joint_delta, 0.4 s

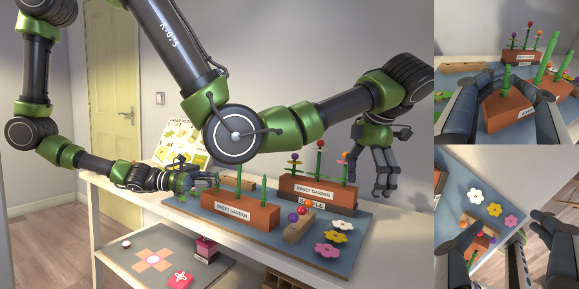R joints 37 26 88 -138 107 -73, 544 -489 947, 0 0 -100, -62 -78 0, 79, tips 0 -49 146, 12 47 147, -12 47 147. L joints -43 -17 90 136 -21 -45, 453 -81 871, 95 -30 -6, -30 -95 4, 6, tips 0 12 145, 12 -11 146, -12 -12 147. Torso joints 644. Camera -75 -640 1114, 68 71 -16, 72 -69 3

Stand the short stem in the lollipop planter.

R500500500500500500501t500500500i500500500m500500500 L499500499505500495501t500501500i500499500m500499500
